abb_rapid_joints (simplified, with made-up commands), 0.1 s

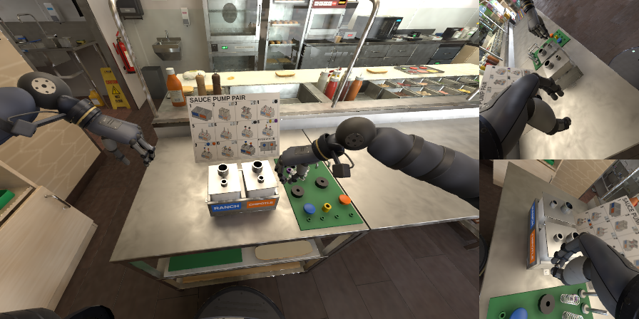R joints 80 57 -77 118 94 -61 -11, 454 -129 159, 0 0 -100, 33 94 -1, 4, tips 15 37 125, 24 55 125, 6 57 126, -10 42 58, -22 41 53. L joints 98 76 -86 102 126 -82 -57, 441 322 232, -1 0 -100, -10 100 0, 44, tips 15 -17 124, 23 -76 126, 6 -77 125, -10 -40 66, -21 -39 59. Torso joints 648. Base. Camera 132 5 562, 71 4 -71, 6 -100 0
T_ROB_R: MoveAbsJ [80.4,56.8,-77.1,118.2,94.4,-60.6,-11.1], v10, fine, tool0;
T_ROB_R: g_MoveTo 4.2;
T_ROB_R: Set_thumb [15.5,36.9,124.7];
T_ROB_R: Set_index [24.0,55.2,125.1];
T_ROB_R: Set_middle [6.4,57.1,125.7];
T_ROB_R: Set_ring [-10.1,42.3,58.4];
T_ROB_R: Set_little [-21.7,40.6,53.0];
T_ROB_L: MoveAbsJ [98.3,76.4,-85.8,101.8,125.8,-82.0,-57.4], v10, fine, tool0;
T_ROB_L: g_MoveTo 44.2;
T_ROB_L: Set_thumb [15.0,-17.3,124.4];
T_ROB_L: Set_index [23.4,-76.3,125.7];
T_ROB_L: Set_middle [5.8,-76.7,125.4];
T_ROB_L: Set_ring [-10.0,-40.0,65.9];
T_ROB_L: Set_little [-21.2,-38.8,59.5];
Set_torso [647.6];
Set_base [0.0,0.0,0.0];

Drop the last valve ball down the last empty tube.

T_ROB_R: MoveAbsJ [82.7,48.7,-76.8,116.5,91.3,-62.2,-3.6], v400, fine, tool0;
T_ROB_R: g_MoveTo 0.0;
T_ROB_R: Set_thumb [15.5,45.0,122.7];
T_ROB_R: Set_index [23.4,52.8,124.3];
T_ROB_R: Set_middle [6.2,52.1,123.7];
T_ROB_R: Set_ring [-10.2,42.2,57.7];
T_ROB_R: Set_little [-21.6,41.4,52.2];
T_ROB_L: MoveAbsJ [98.3,76.5,-85.8,101.8,125.8,-82.0,-57.4], v10, fine, tool0;
T_ROB_L: g_MoveTo 44.1;
T_ROB_L: Set_thumb [15.0,-16.7,124.4];
T_ROB_L: Set_index [23.4,-76.4,125.7];
T_ROB_L: Set_middle [5.8,-76.5,125.4];
T_ROB_L: Set_ring [-10.1,-40.2,65.5];
T_ROB_L: Set_little [-21.5,-39.5,58.7];
